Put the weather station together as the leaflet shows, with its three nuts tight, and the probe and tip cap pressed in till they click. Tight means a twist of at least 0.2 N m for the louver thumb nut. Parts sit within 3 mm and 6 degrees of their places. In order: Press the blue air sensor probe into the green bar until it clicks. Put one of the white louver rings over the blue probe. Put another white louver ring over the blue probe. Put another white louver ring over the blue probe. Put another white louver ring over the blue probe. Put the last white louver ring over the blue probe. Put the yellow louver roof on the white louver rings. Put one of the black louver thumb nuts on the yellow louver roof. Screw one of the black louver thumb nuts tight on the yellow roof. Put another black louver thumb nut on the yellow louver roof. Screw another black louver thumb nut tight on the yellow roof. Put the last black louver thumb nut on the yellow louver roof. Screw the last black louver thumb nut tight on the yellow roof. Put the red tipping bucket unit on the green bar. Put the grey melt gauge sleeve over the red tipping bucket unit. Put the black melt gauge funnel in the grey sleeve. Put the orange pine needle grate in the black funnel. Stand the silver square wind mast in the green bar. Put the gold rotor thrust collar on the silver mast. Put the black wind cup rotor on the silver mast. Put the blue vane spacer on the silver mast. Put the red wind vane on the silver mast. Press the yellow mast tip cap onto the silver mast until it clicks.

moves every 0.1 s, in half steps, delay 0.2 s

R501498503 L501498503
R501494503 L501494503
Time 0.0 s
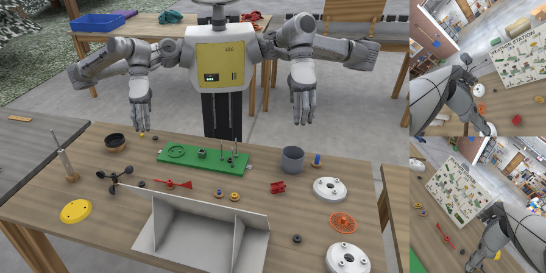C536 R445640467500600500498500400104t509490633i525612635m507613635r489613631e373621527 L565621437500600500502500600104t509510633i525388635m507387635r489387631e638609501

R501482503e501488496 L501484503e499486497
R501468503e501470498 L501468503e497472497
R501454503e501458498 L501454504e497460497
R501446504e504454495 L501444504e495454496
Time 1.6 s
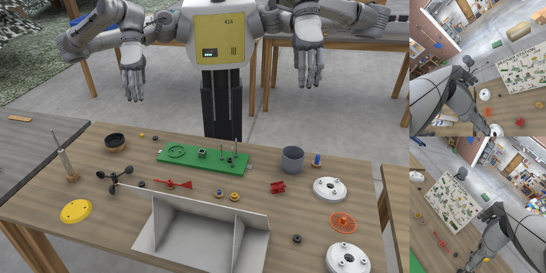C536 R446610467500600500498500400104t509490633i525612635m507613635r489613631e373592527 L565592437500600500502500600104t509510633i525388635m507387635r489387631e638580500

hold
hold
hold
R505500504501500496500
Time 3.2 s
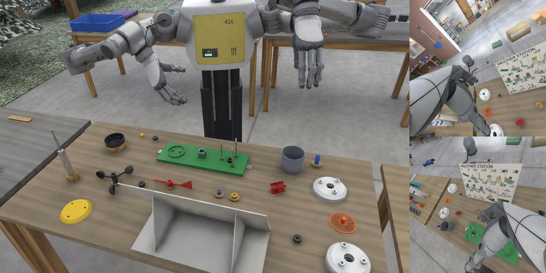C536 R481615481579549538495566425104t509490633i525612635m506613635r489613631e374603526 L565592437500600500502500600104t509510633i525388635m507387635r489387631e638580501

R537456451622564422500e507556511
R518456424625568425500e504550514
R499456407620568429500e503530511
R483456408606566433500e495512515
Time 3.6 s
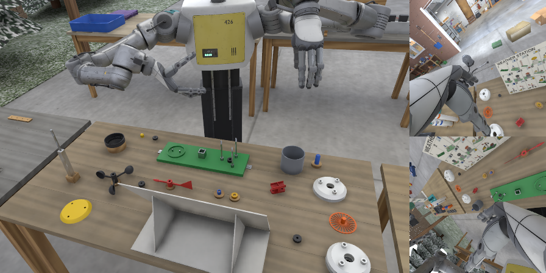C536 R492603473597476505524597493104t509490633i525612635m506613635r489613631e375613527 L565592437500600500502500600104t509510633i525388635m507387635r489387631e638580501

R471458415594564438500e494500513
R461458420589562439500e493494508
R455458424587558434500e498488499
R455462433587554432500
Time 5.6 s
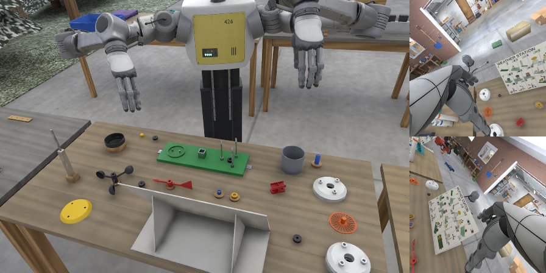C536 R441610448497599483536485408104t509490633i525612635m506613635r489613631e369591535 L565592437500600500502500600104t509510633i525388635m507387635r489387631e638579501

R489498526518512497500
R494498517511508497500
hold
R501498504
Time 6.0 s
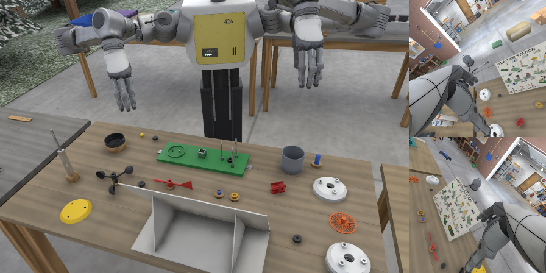C536 R438611455500600499525499403104t509490633i525612635m506613635r489613631e368588537 L565592437500600500502500600104t509510633i525388635m507387635r489387631e638579501

hold
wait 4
R503496505
hold
hold
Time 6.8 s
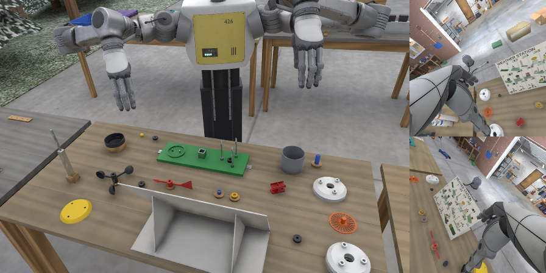C536 R438611455500600500524500403104t509490633i525612635m506613635r489613631e368587537 L565592437500600500502500600104t509510633i525388635m507387635r489387631e638579501

L503500503
L508512509499504504500t501496501i500504501m500504500r500504500
L515526513498506506500t501493501i500507501m500507500r500507500
L525548521495510509500t501491500i500509500m500510500r500510500
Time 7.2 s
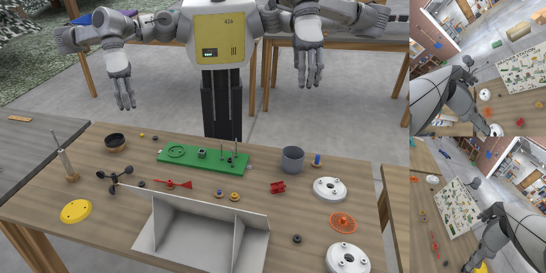C536 R438611456500600500524500403104t509490633i525612635m506613635r489613631e368587537 L565592437500600500502500600104t509510633i525388635m507388635r489387631e638579501

L533566528495516515500t502490500i500510500m500510500r500510500
L541580534496520518500t502490500i500510500m500511500r500510500
L546588538496522520500t502490500i500510500m500511500r500510500
L546592538497522522500t502490500i500510500m500511500r500511500
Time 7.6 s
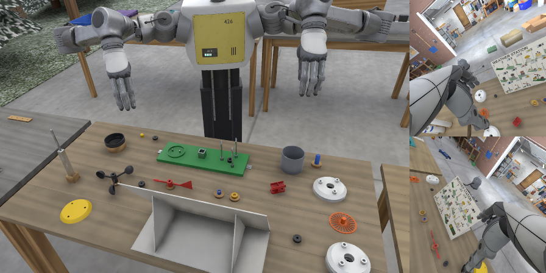C536 R438611455501600500524500403104t509490633i525612635m506613635r489613631e368587537 L570604441492600497512504599082t511498634i525400636m507400635r489399631e647587509

L547594536501522523500t502490500i500510500m500510500r500511500
L545594536503524522500t502490500i500510500m500510500r500511500
L543594535503524522500t502490500i500510500m500511500r500511500
L544594533505522523500t501491500i500510500m500511500r500511500e527508574
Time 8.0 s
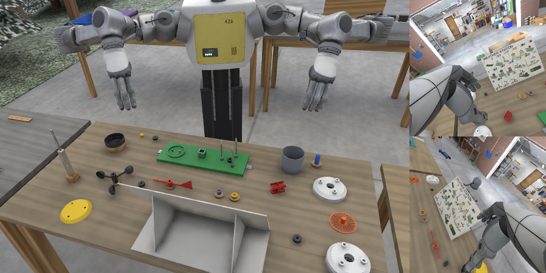C536 R438610456500600500524500403104t509490633i525612635m506613635r489613631e368587537 L579623449477597499527508596055t513485634i525414636m506414635r489413631e661596531

L546594534508522521500t501492500i500506500m500505500r500505500e518504556
L544594533510524522500t500498500i500505500m500504500r500503500
L544592533512524521500t500497500
L545592531515524519500t500497499i500504499
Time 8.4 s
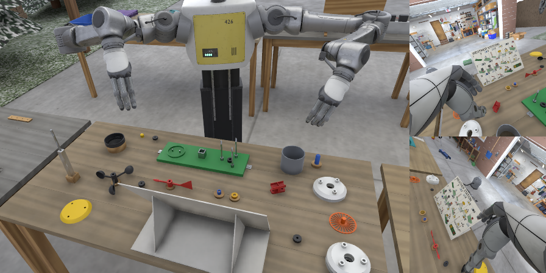C536 R438610456500600500524500403104t509490633i525612635m506613635r489613631e368587537 L588643456462592508542509590034t514474634i525424636m506425635r489424631e667598547

L543594531515526518500t500499500i500500499
L540594532518528516500t500499500i500499500
L539592534518528514500
L536588531519526512500
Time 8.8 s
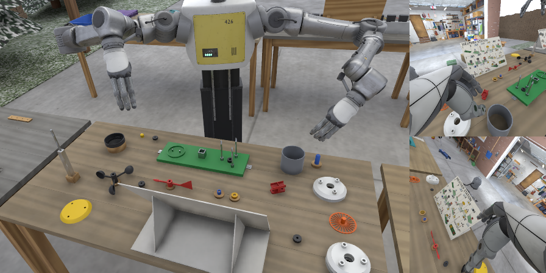C536 R438610456500600500524500403104t509490633i525612635m506613635r489613631e368587537 L596663463452584525556508582029t515472634i525427635m506427635r489425631e667607551

L533582528520526511500
L528570524517522507500
L521554519513518504500
L514538515510514501500
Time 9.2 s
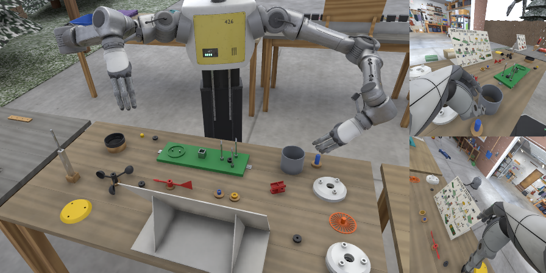C536 R438610456500600500524500403104t509490633i525612635m506613635r489613631e368587537 L604681470450575544570504572029t515472634i525426636m506427635r489425631e663623548

L507522511508510501500
L504510506
hold
hold
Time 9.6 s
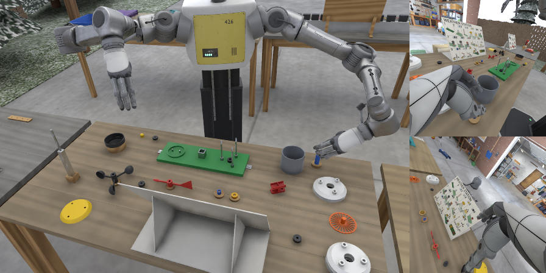C536 R438610456500600500524500403104t509490633i525612635m506613635r489613631e368587537 L607688473453570553575501566029t515472634i525426636m506427635r489425631e659629544

hold
hold
hold
L499496504
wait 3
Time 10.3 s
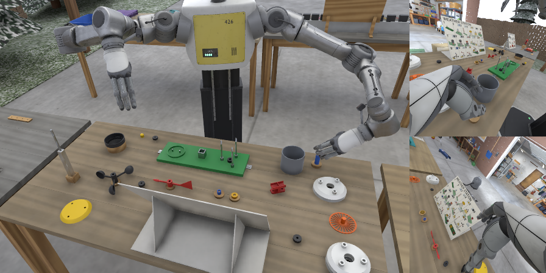C536 R438610455500600500524500403104t509490633i525612635m506613635r489613631e368587537 L607689473453570554576500565029t515472634i525426636m506427635r489425631e658629543

L500512500501500498500
L500528500
L500540500
L500546500498502499500
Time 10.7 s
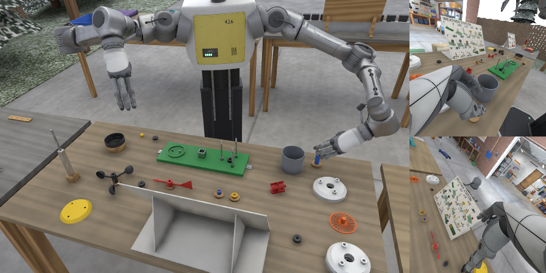C536 R438610456500600500524500403104t509490633i525612635m506613635r489613631e368587537 L607689473454570554576500565029t515472634i525426636m506427635r489425631e658630543

L499542502
L497534501e487514487
L499524502
L499514502
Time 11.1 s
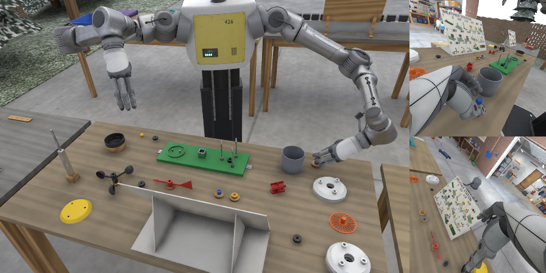C536 R438610455500600500524500403104t509490633i525612635m506613635r489613631e368587537 L607699472454571554576500565029t515472634i525426636m506427635r489425631e655635542

L499506502
hold
hold
Lt500499500i500502500m500502500r500502500
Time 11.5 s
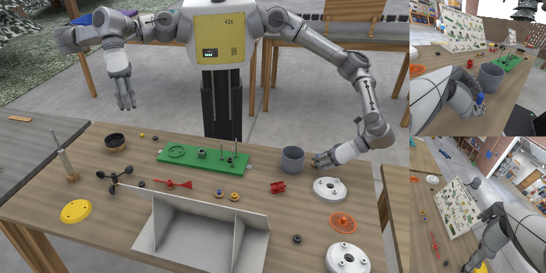C536 R438610456500600500524500403104t509490633i525612635m506613635r489613631e368587537 L607703472454571554576500565029t515472634i525426636m506427635r489425631e654636541

Lt501496500i500506500m500505500r500505500
Lm500505500r500505500
Lt501496501i500506500m500505500r500505500
Li500506500m500505500r500505500
Lt501496500i500506500m500505500r500505500
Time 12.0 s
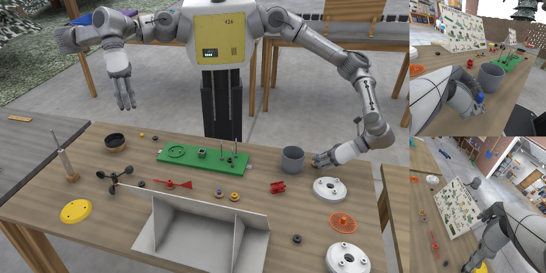C536 R438610456500600500524500403104t509490633i525612635m506613635r489613631e368587537 L607703472454571554576500565022t515469634i525431636m506431635r489430631e654636541

Lt501494500i500506500m500505500r500505500
Lt500498500i500503500m500506500r500505500
Lt500496499i499504499m500501499r500506500
Lt501490496i499506497m500502498r500506500
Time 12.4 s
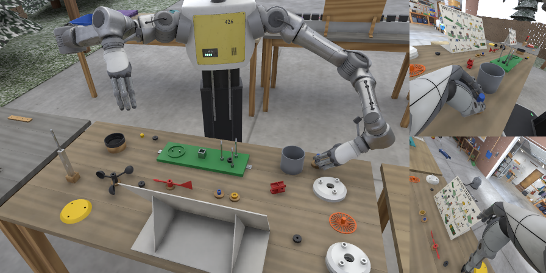C536 R438610456500600500524500403104t509490633i525612635m506613635r489613631e368587537 L607703472454571554576500565014t516466635i525437636m506436636r489436631e654636540

Lt502484495i499508497m500503498
Lt502484495i499508497m500504498
Lt501485496i498509497
Lt501486496
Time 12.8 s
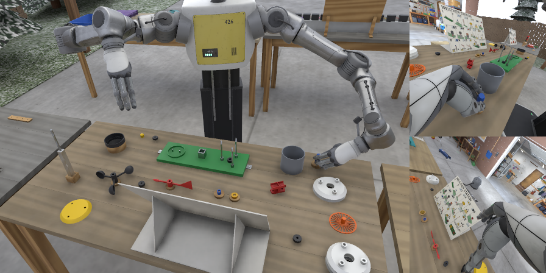C536 R438610456500600500524500403104t509490633i525612635m506613635r489613631e368587537 L607703472454571554576500565012t516465634i525438636m507437635r489443632e654636541

Lt501486496
Lt501486496
Lt501486495
Lt501486495
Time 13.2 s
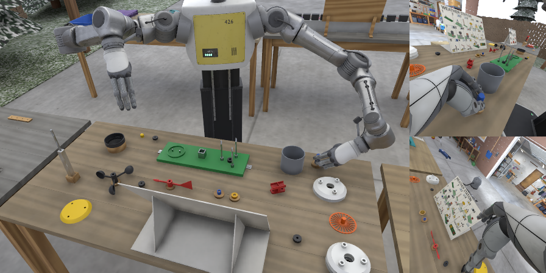C536 R438610456500600500524500403104t509490633i525612635m506613635r489613631e368587537 L607703472454571554576500565011t516464634i525437636m507437635r489443631e654636541

L499488504t501486496
L499478504t501486496i499510496
L499472502t501486496
L499470502t501486496
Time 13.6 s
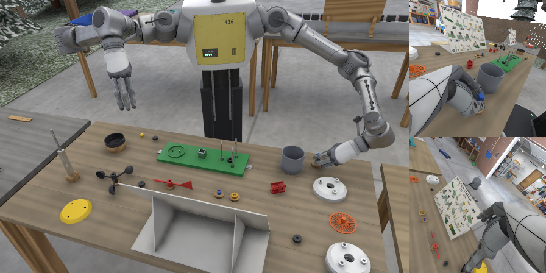C536 R438611455500600500524500403104t509490633i525612635m506613635r489613631e368587537 L607701473454571554576500565011t516464634i525437636m507436635r489443631e654636541

L500466500t501486496i498509497
L497460501500502500500t501486496
L495442503502506501500t501486496
L491424501501510498500t501486496
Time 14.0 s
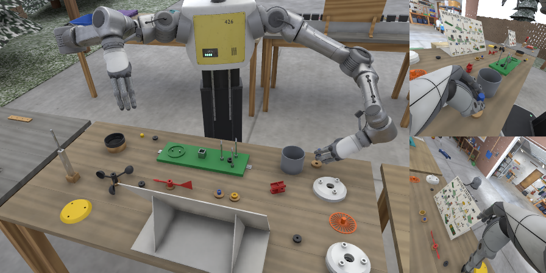C536 R438610456500600500524500403104t509490633i525612635m506613635r489613631e368587537 L607695472455571554576500565011t516464634i526438636m507437635r489443631e656633542

L479406501501512498500t501486496
L465400505500514500500t501486496m499505498e510454482
L448408506502514501500t501486496
L432424508502514501500t501486496
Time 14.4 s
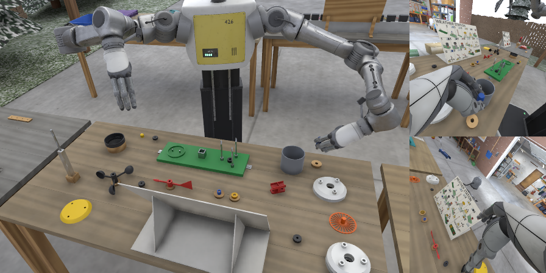C536 R438610456500600500524500403104t509490633i525612635m506613635r489613631e368587537 L604679473459571557581499559011t516464634i526437636m507437635r489443631e659626541

L415446508500514500500t501486496
L402466510500514500500t501486496
L393482514500514500500t501486496i498510497
L388490514500514500500t501486496
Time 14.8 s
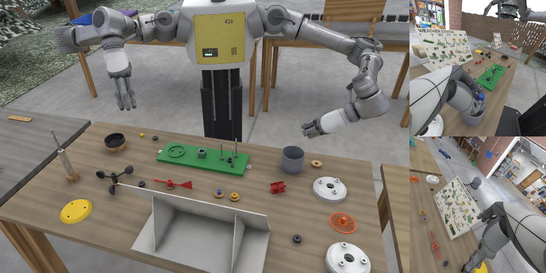C536 R438610456500600500524500403104t509490633i525612635m506613635r489613631e368587537 L589665474466572561587498550011t516464634i525437636m506437635r489443631e659620537

L386492514500514500500t501486496
L386492514500514500500t501486496i498510496e456522442
L386494514500514500500t501486496
L386494514498514499500t501486495
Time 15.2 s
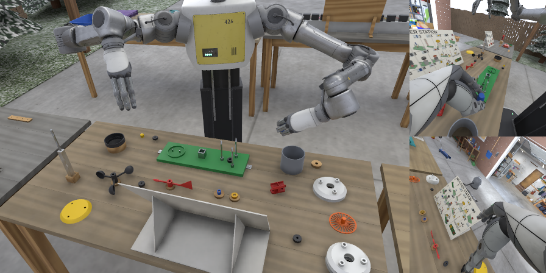C536 R438610456500600500524500403104t509490633i525612635m506613635r489613631e368587537 L566663477474571565591497540011t516464634i525437636m506437635r489443631e652625527

L386494514498514499500t501486496m500504499
L387494512498512499500t500486496
L389498512500512500500t500486496
L393506514498512499500t500486495
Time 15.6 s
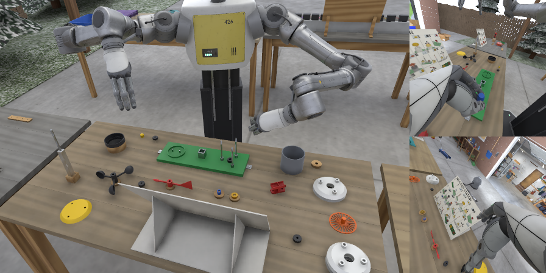C536 R438611456500600500524500403104t509490633i525612635m506613635r489613631e368587537 L542662479482572567595496530011t516464634i525437636m506437635r489443631e641630514

L408520512498512499500t500486496
L430536509498510499500t500486496
L462554507t500486496
L488568505499502502500t500486496
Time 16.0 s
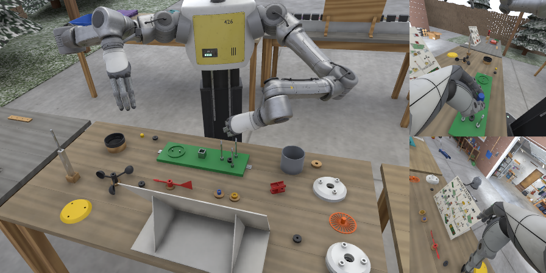C536 R438611455500600500524500403104t509490633i525612635m506613635r489613631e368587537 L521665481489572569598495521011t516465634i525438636m506437635r489443631e624635502

L501576503t500486496
L504580501t500486496
L503572503t500486496
L503564503t500486496e489520509
